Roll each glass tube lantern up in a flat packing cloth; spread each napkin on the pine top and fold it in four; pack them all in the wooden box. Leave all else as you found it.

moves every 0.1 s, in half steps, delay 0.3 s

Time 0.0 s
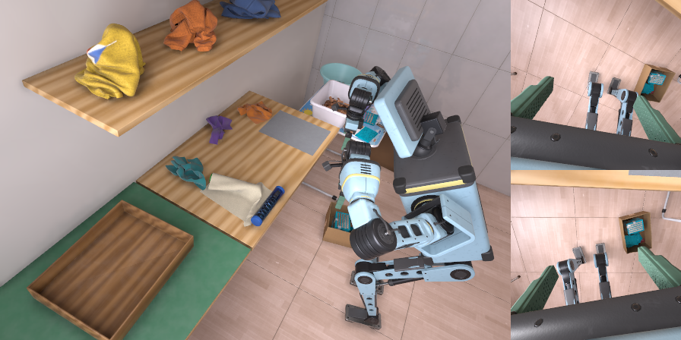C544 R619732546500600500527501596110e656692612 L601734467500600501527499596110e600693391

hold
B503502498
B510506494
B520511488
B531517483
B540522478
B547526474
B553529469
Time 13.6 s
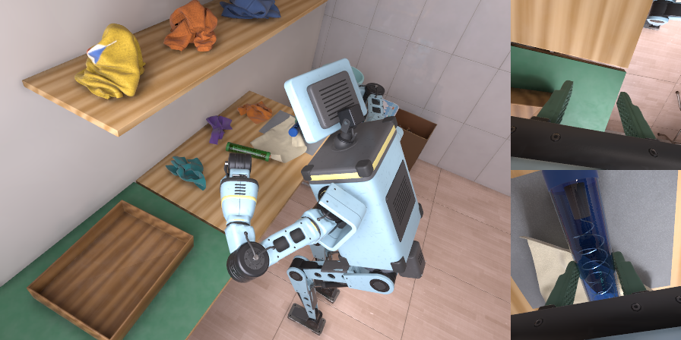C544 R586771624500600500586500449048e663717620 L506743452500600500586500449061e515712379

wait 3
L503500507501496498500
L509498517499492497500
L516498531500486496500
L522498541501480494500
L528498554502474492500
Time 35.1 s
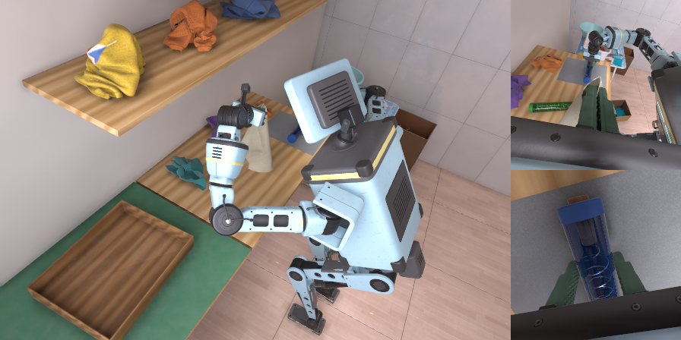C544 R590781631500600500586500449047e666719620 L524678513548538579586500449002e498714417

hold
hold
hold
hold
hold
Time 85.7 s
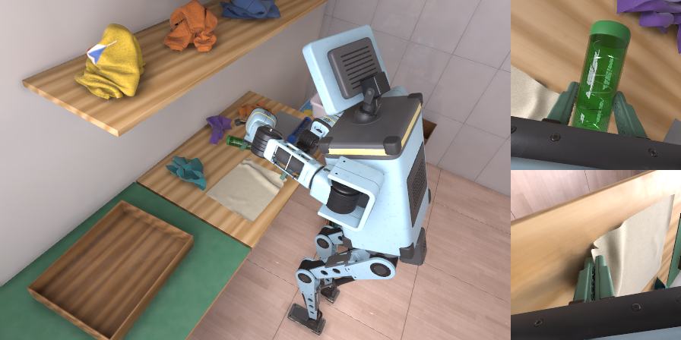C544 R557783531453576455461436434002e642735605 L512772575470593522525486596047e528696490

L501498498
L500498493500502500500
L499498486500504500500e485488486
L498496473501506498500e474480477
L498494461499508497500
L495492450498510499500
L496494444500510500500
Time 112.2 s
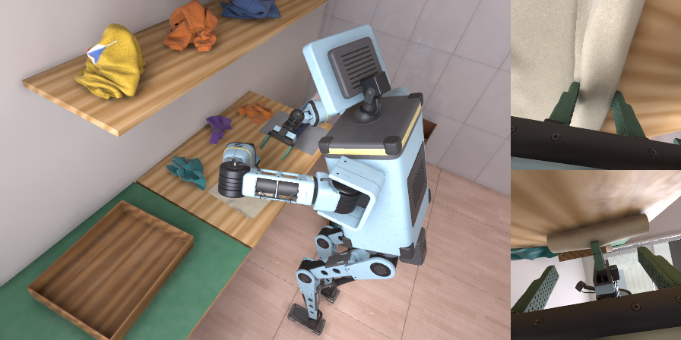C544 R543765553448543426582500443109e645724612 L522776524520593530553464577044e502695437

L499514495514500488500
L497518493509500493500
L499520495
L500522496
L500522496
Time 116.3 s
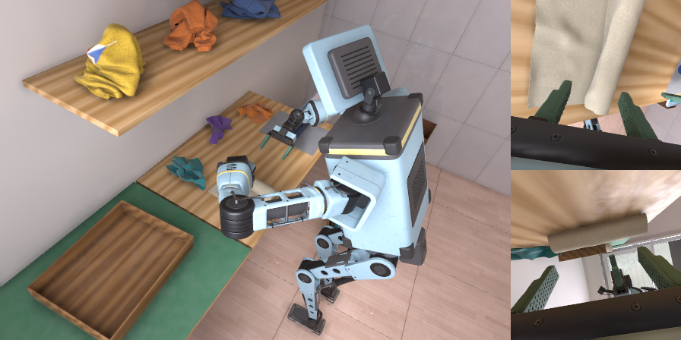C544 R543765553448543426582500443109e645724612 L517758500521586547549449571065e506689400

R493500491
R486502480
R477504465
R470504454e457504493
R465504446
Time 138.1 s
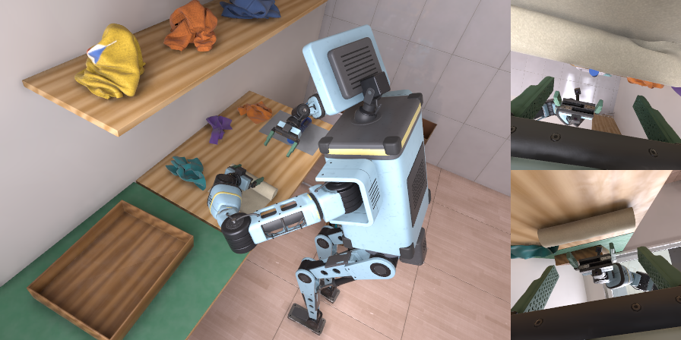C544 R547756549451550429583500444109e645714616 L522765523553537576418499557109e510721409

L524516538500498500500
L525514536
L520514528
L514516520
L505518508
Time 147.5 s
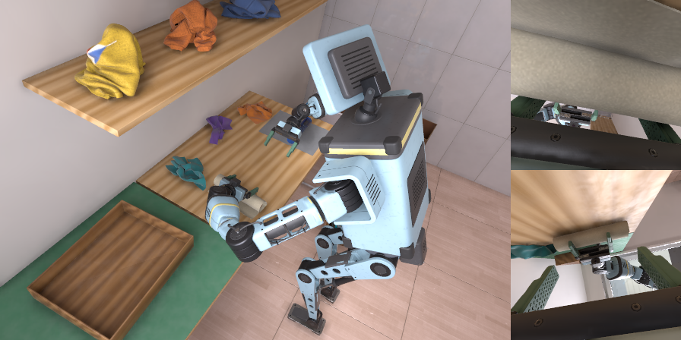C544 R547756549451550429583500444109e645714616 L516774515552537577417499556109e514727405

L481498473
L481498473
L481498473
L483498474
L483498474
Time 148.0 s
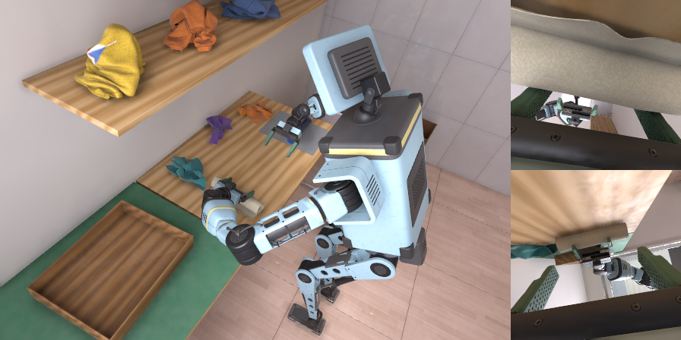C544 R547756549451550429583500444109e645714616 L511773508552537577417500557109e514725401

L486498477
L489498484
L493496489
L498490496
L502484504
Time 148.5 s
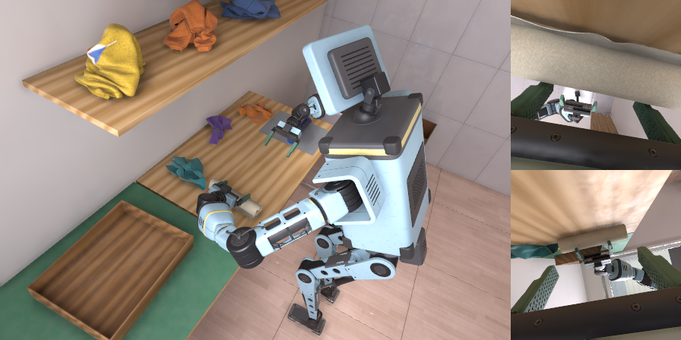C544 R547756549451550429583500444109e645714616 L507771502552537577418499557109e515723398

L503484507
L502488504
hold
hold
hold
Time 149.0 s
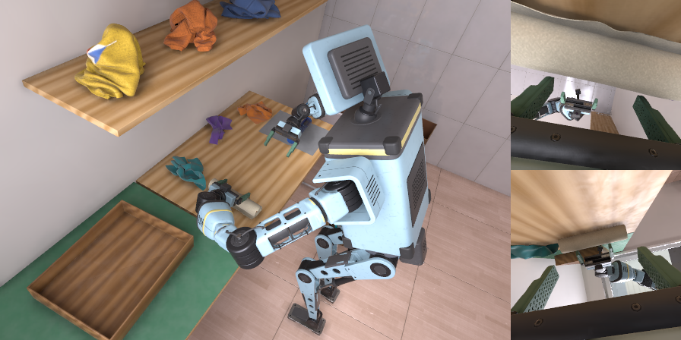C544 R547756549451550429583500444109e645714616 L507768502552537577418499557109e515722396

L505504508
L511508516
L518514525
L519518530
L514518523
L509518512
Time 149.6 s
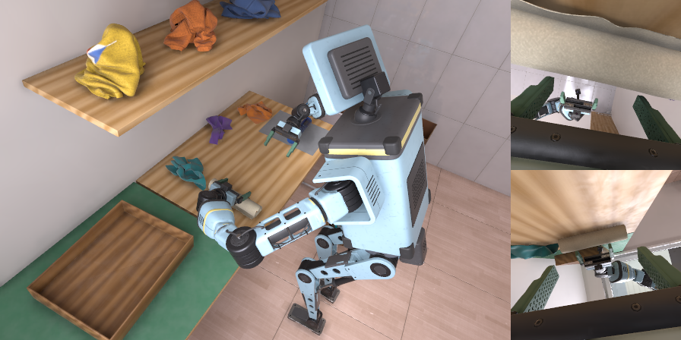C544 R547756549451550429583500444109e645714616 L508769503552537577418499557109e514722397

L500516500
L493512491e499498502
L489506484
L485500479
L484498476
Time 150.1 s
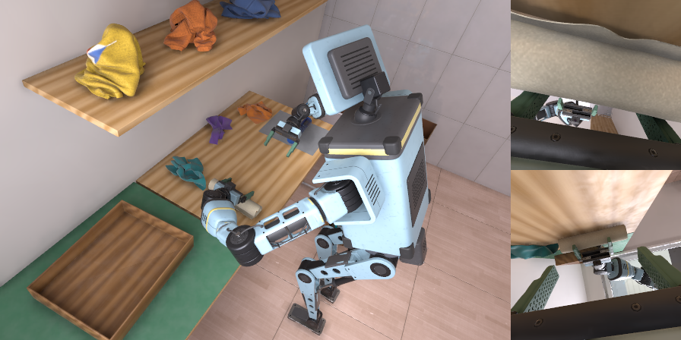C544 R547756549451550429583500444109e645714616 L511773508552537577418499557109e515726401

L483498474
L481498473
L483498474
L483498474
L484498476
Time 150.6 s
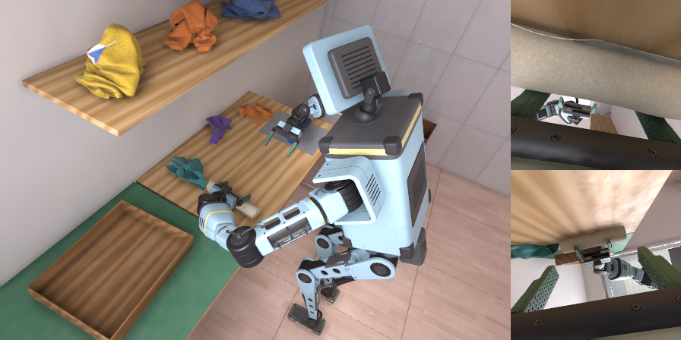C544 R547756549451550429583500444109e645714616 L507773503552537577417500556109e515724398

L489496484
L493494489
L498490496
L502486504
L504486505
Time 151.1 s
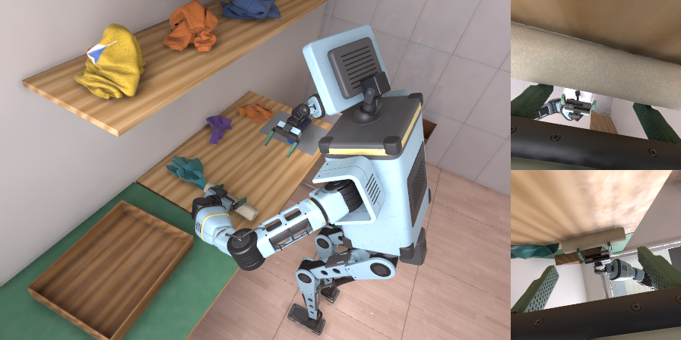C544 R547756549451550429583500444109e645714616 L503771497552537577417500557109e515722395

L502488504
hold
hold
hold
hold
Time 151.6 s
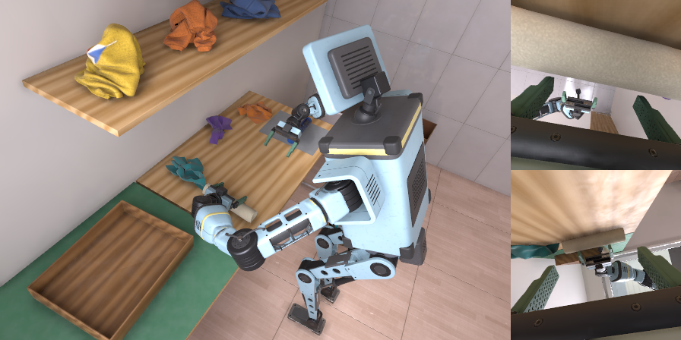C544 R547756549451550429583500444109e645714616 L504768497552537577418499557109e515721394

hold
hold
hold
R502500501 L502494501498502499500
R502498504503500499497 L503486502497504501496
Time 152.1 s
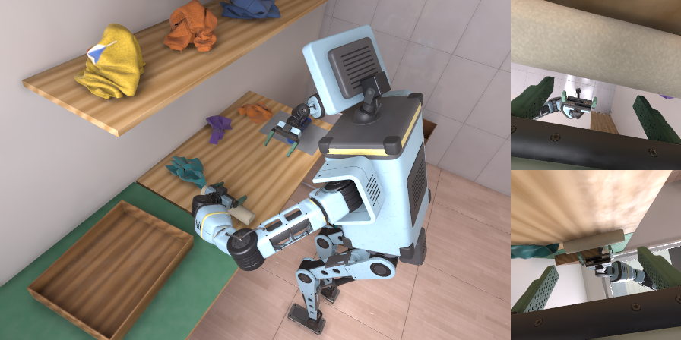C544 R547756549451550429583500444109e645714616 L504768497552537577418499557109e515721394

R505496508505500499500 L505476503495506504500
R508494510507500497496 L507468504493510508496
R511494509509500493500 L510464506492514509500
R513494510509498493496 L512464507493514512497e482470510
R513496513509498493500 L515468509496516514500
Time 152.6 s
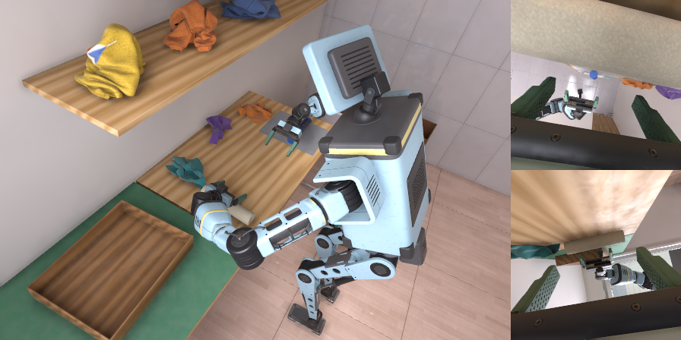C544 R548756550452552430583501444106e645713616 L504765497554539574419500559105e514719395

R517498515509498493500e506478506 L517476510497520517497
R518498513510498495500 L521486512499522521500
R518500513510498495495 L523492512502522524500
R518502513510498495500 L523496512503522525500
R518502513510498495500 L523496512503524525495
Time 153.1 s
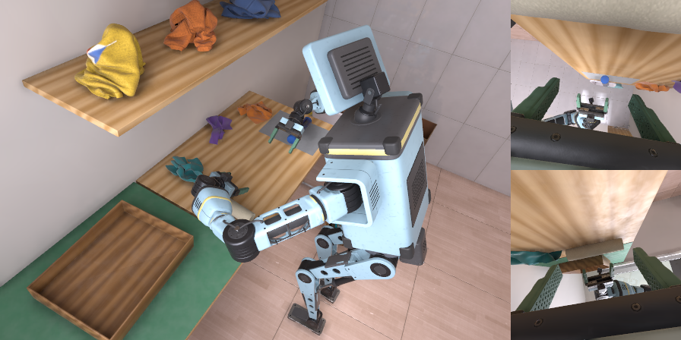C544 R551754553455560434583500444098e647708618 L508757499558550564429494570095e511713397

R518502513510498495500 L523496512503524525500
R517500515510498495495 L522496513503522525500
R518500513510498495500 L522496513503522525500
R518502513510498495500 L522494513503524525495
R520502514510498495500 L523494512502524524500
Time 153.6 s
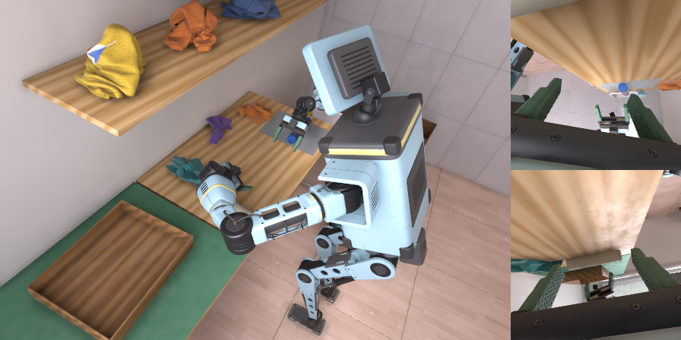C544 R556755557460568439584501446093e649705618 L515755503558562553449477583090e508710401

R520502514509500493495 L521496512502522524500
R518502513509500493500 L522496513503522525500
R518500513510498495500 L522496513503522525496e491482523
R517500515511498493500 L521494512503524525500
R517500515510498495496 L520494514503524525497
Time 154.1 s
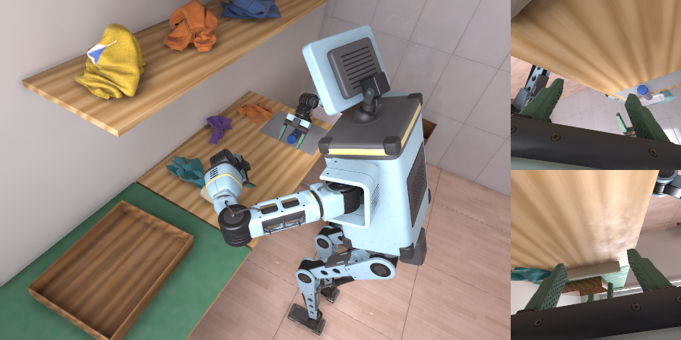C544 R561755561464576445585502447083e652702619 L521754506552574543475465590085e506708407

R520502514510498495500 L520496514503522525500
R520500514510498495497 L521494515503522525500
R518500513510498495500 L522494513502522524500
R518500513510498495500 L520494514502522524495
R518500513509498493500 L520494514503524525500
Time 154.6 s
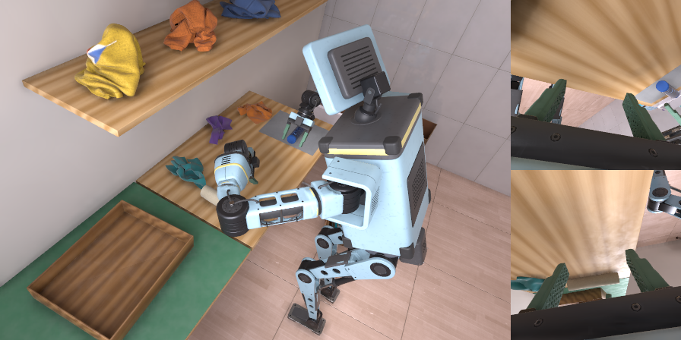C544 R566755564470582452586502449079e654699619 L527753510541584536504459591078e504704413

R519502516509498493495 L521494515503524525500
R519502516510498495500 L520494514502524524500
R518500513510498495500 L521494515503524523495
R517500510510498495500 L523498516502526520500e496484537
R517502510510500495495 L526502515500528516497
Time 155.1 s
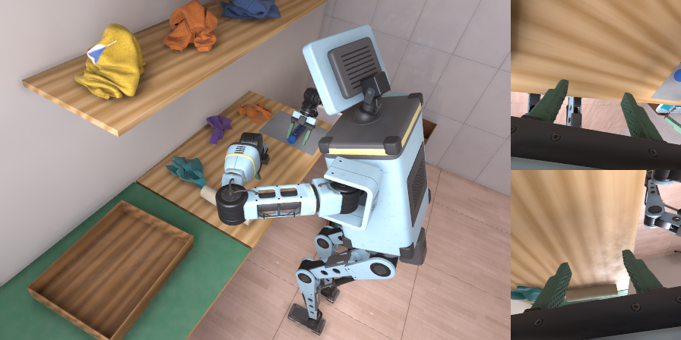C544 R571755568475588459587502450071e656698619 L532751513527591531533461586073e502701421

R515504509509500493500 L529502518500530512500
R515504509509498493497 L529506518499532509500
R515504509509498496500 L529508518498534508500
R516504508509500496497 L529506518498534508495
R516504508508500495500 L529506518498532508500
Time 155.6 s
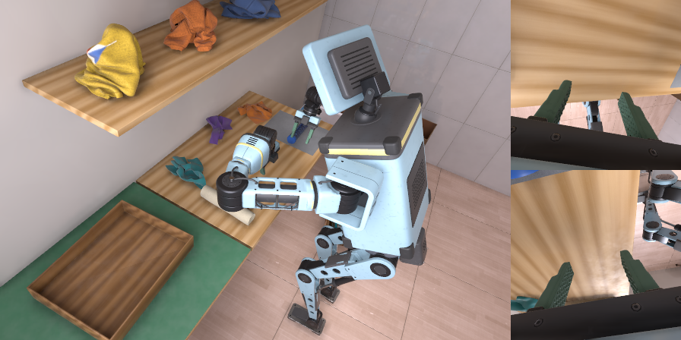C544 R576756571480592467587501451066e658697619 L539751518518595526560468573065e502698431

R515504507508498495500 L529508518498532508497
R514504508508498495500 L529508518498532508500
R515504509510500495495 L529506518498534508497e509490547
R515502509510500495500e502492501 L529506518498534508500
R516502508508500495497e498488499 L529506518498532508500
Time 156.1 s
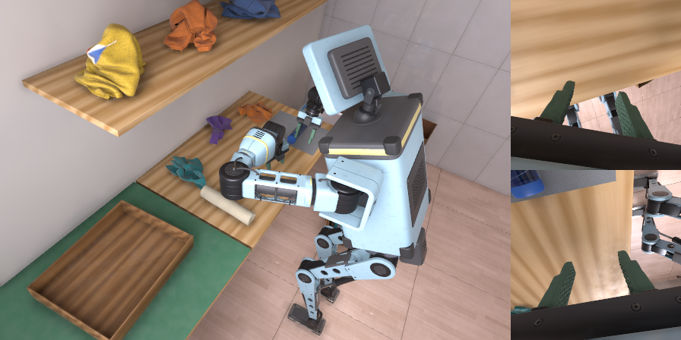C544 R580757573484595474588502452060e659696619 L547753522518597519582475551057e503698443

R515504507508498495500e502494501 L529508518498532508500
R516504508508498495500 L529508518498534508495
R515502509509500496500 L528506519498534508500
R515502509509500496495 L529506518498532508497
R516504508509500493500 L529506518498532508500
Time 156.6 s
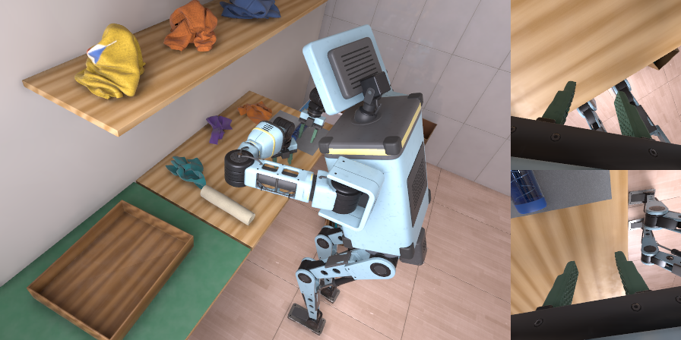C544 R585758575489598482588501453052e659695619 L555755527515598511596483524054e506696456

R516504508509498493497 L528506519498534508500
R514504508509498496500 L528506519498534508500
R514504508509500496497 L527508516499532509495
R516504508509500493500 L529508518499532509500
R516502508508498495500 L528506519498532508500
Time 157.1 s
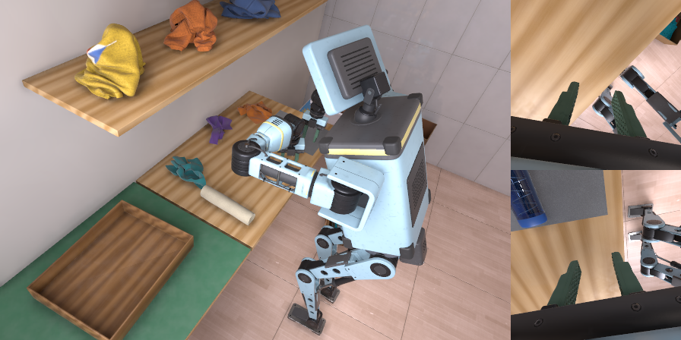C544 R589758578494599490589501454044e660695619 L563757532509599505599491493046e511696468

R514502508508498495500 L525504517498530508500
R512502507507500497500 L520504514498524508497
R508502502504500498500 L514504511500518504500e517490522
R506502501504500498497 L509502508499512502500
hold
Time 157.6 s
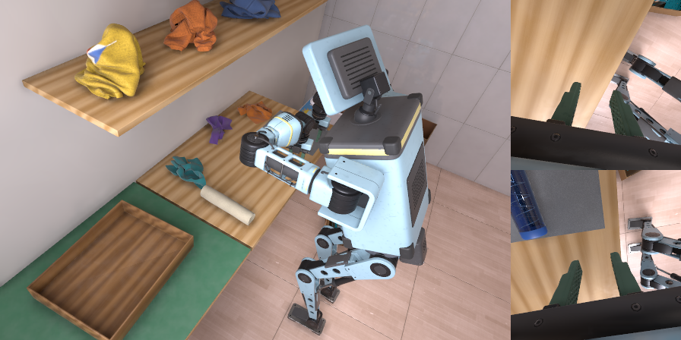C544 R593759580498600498589500455041e661695619 L570759537502600501593498464041e518695478

hold
hold
L500500500
hold
hold
B500498500
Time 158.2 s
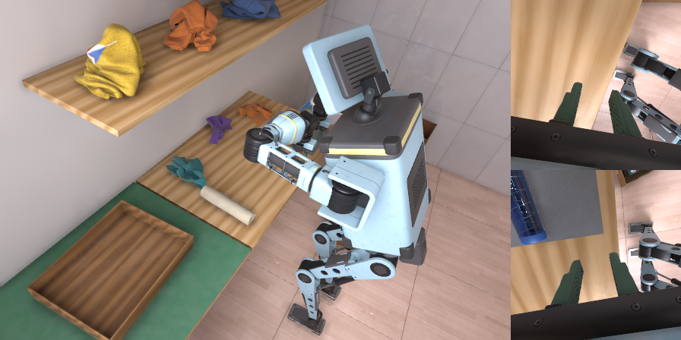C544 R594760580500600501589500455038e660695619 L573759538500600500589500455038e521694482

B501491498
B502482496
B503476495
B503473494
B503475495
B502482496
L499500497 B501491498
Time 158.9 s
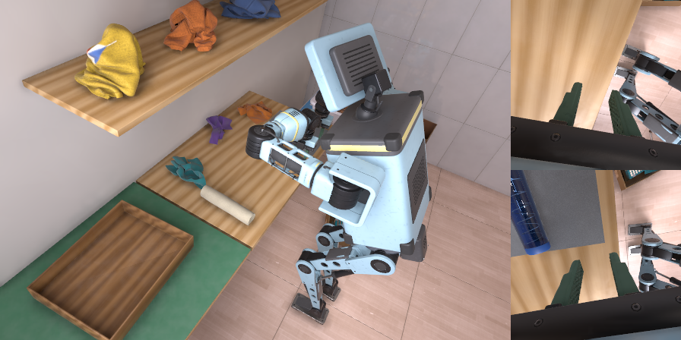C544 R598760586500600501589500454038e664694624 L576759545500600500589500454038e524694489

hold
B500500500
B500499500
R501500503 B500497499
B501496499
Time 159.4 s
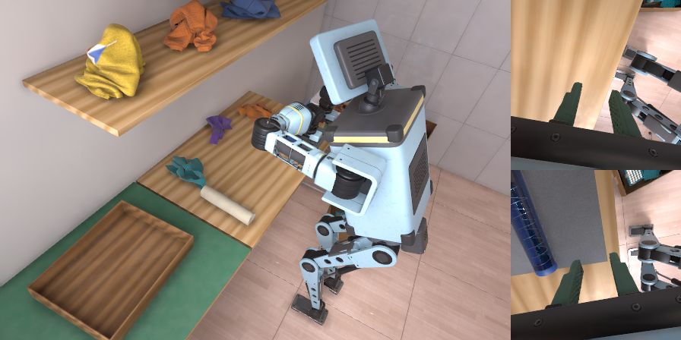C544 R603760595500600501588500453038e670694632 L580759553500600500588500453038e527694498

B501495499
B501494499
B500494499
B501493498
B501492498
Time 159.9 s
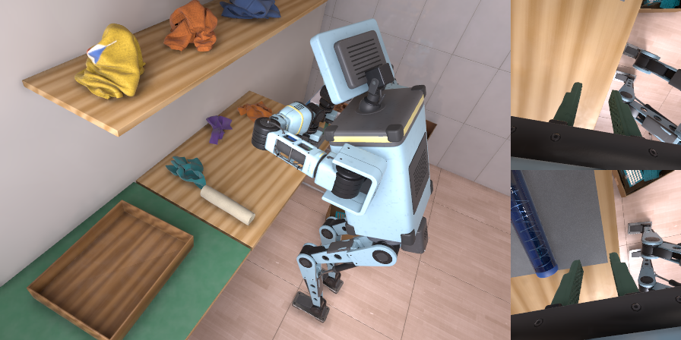C544 R604760596500600501588500453038e671694633 L581759554500600500588500453038e528694499

B501491498
B501491498
B501491498
B501490498
B501490498
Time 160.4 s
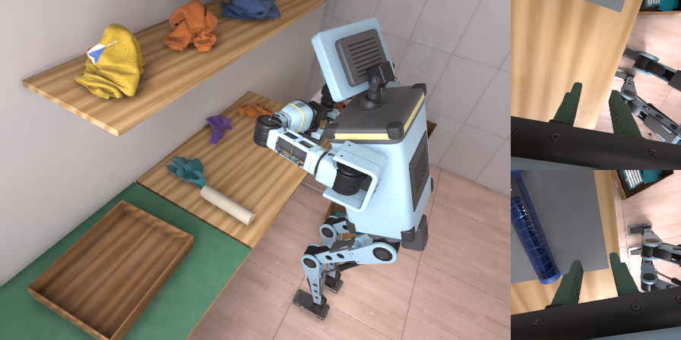C544 R606760600500600501588500452038e673694636 L583759558500600500588500452038e530694504

B501490498
B502490498
B502489498
B501489497
B501489497
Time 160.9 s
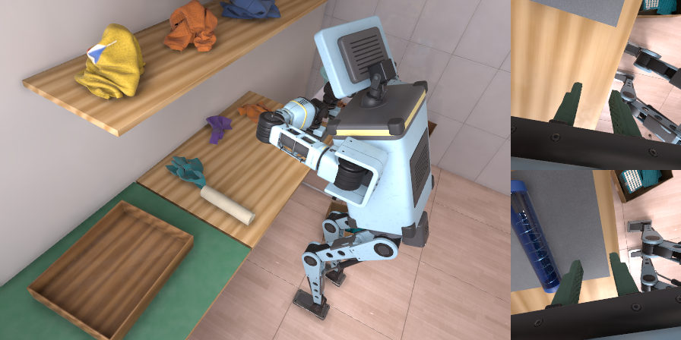C544 R609760605500600501587500451038e677694641 L586759564500600500588500452038e532694509

B501489498
B501490498
B501490498
B501491498
B501491498
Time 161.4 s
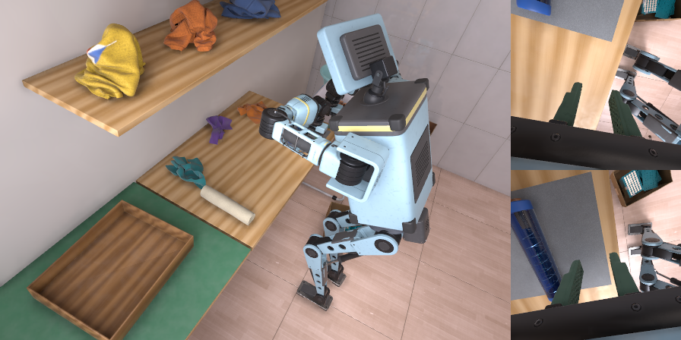C544 R613760611500600501587500451038e681694646 L590759569500600500587500451038e535694515

B501491498
B501492498
B501493498
B501493499
B501494499
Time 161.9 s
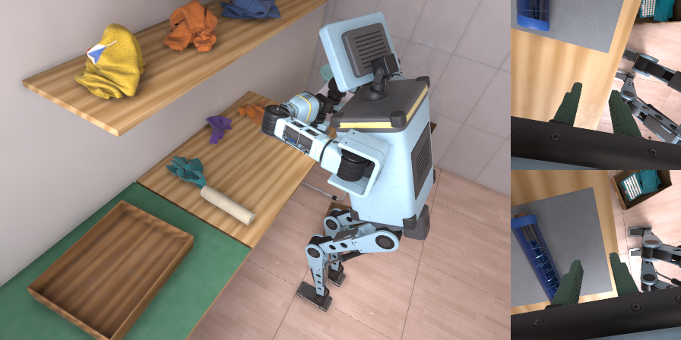C544 R616760615500600501587500450038e684694650 L592759574500600500587500450038e537694521

B501495499
B501496499
B500497499
B500498499
hold
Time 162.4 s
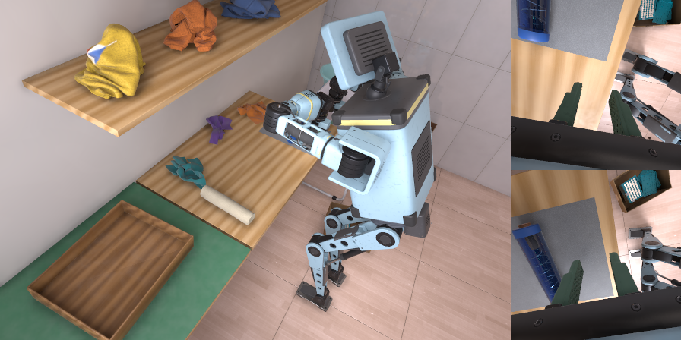C544 R618760619500600501586500450038e687694653 L594759578500600500587500450038e539694525

B500499500
hold
hold
hold
hold
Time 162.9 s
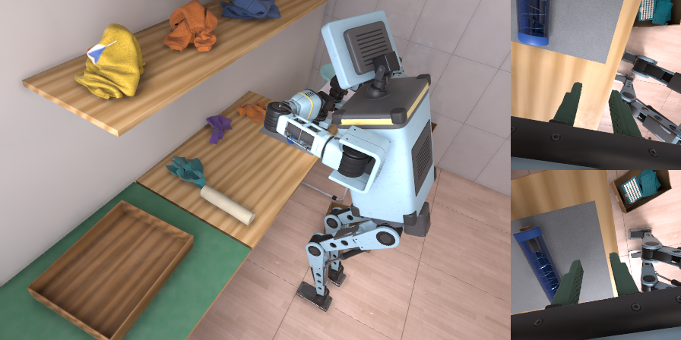C544 R619760620500600501586500449038e687694654 L595759579500600500586500450038e540694526

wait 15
R502508504 L502508504
R504516509 L504516509500500500497
R505528515 L507530516
R508540519500500500497 L511540521
R510546522 L513546524500502500500
R511548525500502500497 L512548526
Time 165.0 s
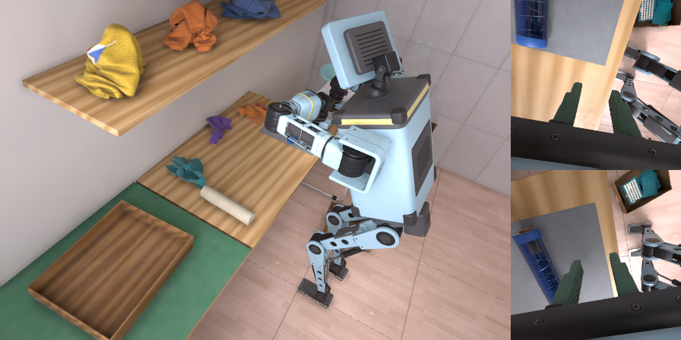C544 R619761621500600501586500449038e688695654 L595761580500600500586500450036e540695527

R509548524 L513550524
R508546521 L510546522500500500497
R507540516499500502500 L509540517
R503534511 L505536510
R501530505500500500500 L501530505502502501500e509510505
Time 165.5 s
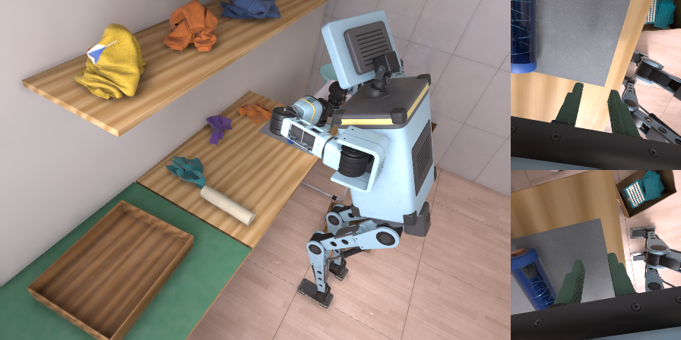C544 R622773627500600501586500449033e691698653 L598773586500600500586500449035e547703531

R502526501 L501524503
R500518500 L500518500
R500510500 L501512498
hold
R500502500
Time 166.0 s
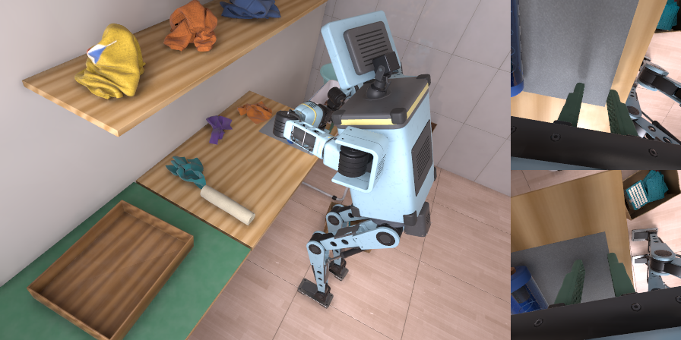C544 R623783629500600500586500449033e692701652 L600782589500600500586500448032e550707533

L499500502
hold
L500502500
R500506500 L501506498
R500512500 L500512500
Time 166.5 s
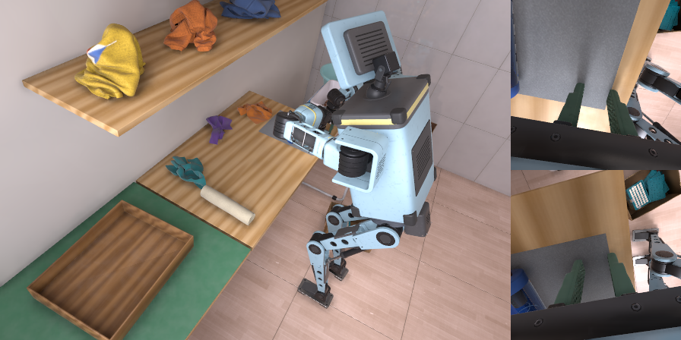C544 R623784629500600500586500449033e691701652 L600784589500600500586500448032e551708533

R500510500
L500504500
hold
hold
R500500500500500500497
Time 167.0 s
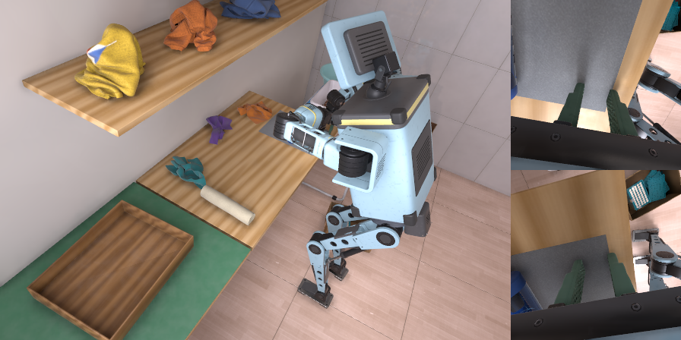C544 R623786629500600500586500449033e691702652 L600785589500600500586500448032e551709533

R500502500
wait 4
R496502502500500500494 L497504501500500500490
R492502505500500500490 L493504503500500500490
R492502505500500500490 L492504505498500499490
R492502505500500500490e492496502 L492504505498500499490
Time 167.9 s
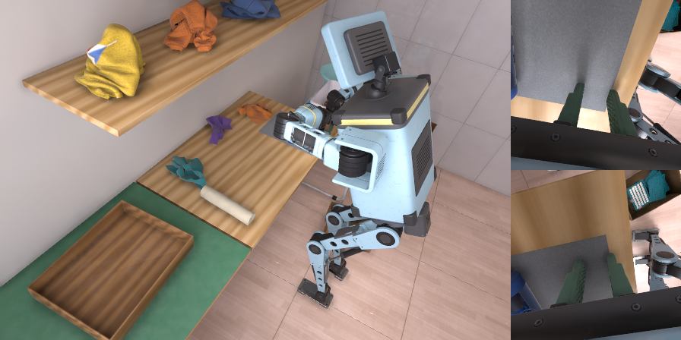C544 R623786629500600500586500449030e691702652 L600785589500600500586500448032e551709533

R492502505e492496502 L492504502
R492502505500500500495e492498502 L492504502500500500494
R495502504498500499495 L491504504500500500494
R494502506 L491504504
L493504503499500502495
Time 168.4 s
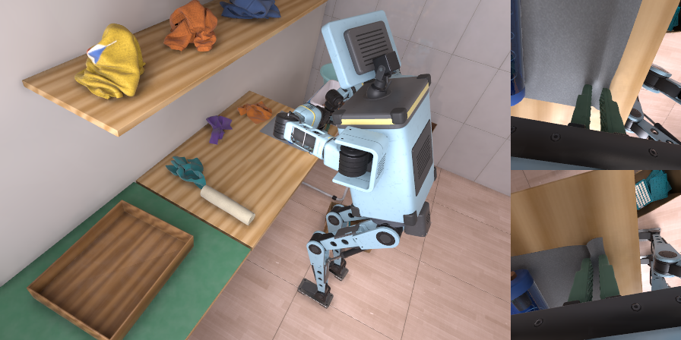C544 R621786630500600500586500449002e689702653 L598785590500600500586500448004e551709533

hold
R499502502
hold
hold
R499496502 L496498500
R498490503 L495492501500500500500
